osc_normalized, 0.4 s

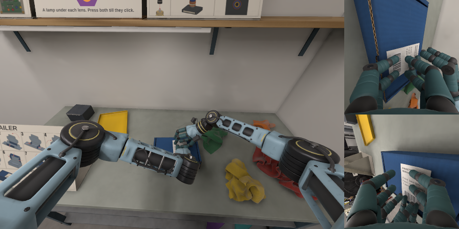R 558 -34 919, -2 71 -70, 2 -70 -71, 27, tips 19 -20 131, 19 23 132, -19 24 132, -19 -20 131. L 493 -42 908, 71 2 -70, 70 2 71, 11, tips 18 14 131, 19 -13 130, -19 -13 130, -19 14 131. Base. Camera 135 1 1466, 76 0 -65, 0 -100 0

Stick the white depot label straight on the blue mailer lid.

[-0.002, -0.001, 0.000, 0.000, 0.000, 0.000, 0.25, 0.000, 0.000, 0.000, 0.000, -0.019, 0.004, 0.000, -0.014, 0.003, 0.000, 0.000, 0.000, -0.018, -0.004, 0.052, 0.000, 0.000, 0.000, 0.77, 0.000, 0.000, 0.000, 0.000, 0.000, 0.000, 0.000, 0.000, 0.000, 0.000, 0.000, 0.000, 0.000, 0.000, 0.000]
